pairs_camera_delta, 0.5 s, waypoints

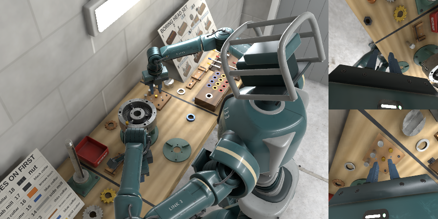R -39 -89 1600, 1 65 76, 95 -25 20, 27. L -82 219 1156, 0 65 76, -25 -74 63, 30. Base. Camera 1219, 0 -65 -76

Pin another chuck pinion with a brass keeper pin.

R: position x=+1 y=+21 z=+25 | L: position x=+0 y=+0 z=+0 | base forward=+0 left=+0 turn_left=+0.0
